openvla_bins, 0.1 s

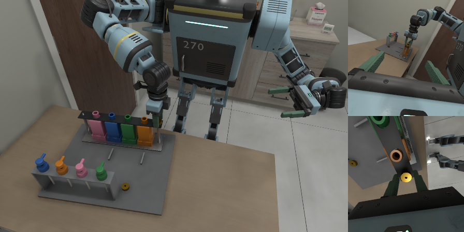R -62 17 871, -3 73 69, 27 -65 71, 38. L 376 -49 808, -100 9 -3, -9 -74 67, 110. Base. Camera 1560, 3 -73 -69

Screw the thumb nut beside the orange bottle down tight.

128 127 128 129 100 102 89 128 128 128 128 128 128 255 128 128 128
